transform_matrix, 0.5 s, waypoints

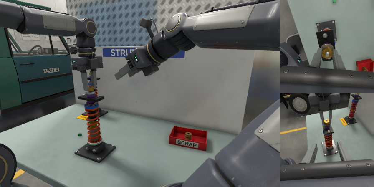R 402 23 371, 26 81 -53, 95 -31 0, 52. L 463 210 301, 0 0 -100, 93 -37 0, 26. Base. Camera -92 -199 455, 91 32 -27, 33 -95 -1
right matrix: 0.163 0.951 0.262 0.402 0.500 -0.309 0.809 0.023 0.850 -0.001 -0.526 0.371; gripper: 0.052
left matrix: 0.370 0.929 0.002 0.463 0.929 -0.370 0.001 0.210 0.001 0.001 -1.000 0.301; gripper: 0.026
base: 0.000 0.000 0.000

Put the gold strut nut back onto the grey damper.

right matrix: 0.163 0.951 0.262 0.402 0.501 -0.309 0.809 0.023 0.850 -0.001 -0.527 0.371
left matrix: 0.997 0.073 0.001 0.463 0.073 -0.997 -0.001 0.209 0.001 0.001 -1.000 0.298; gripper: 0.000
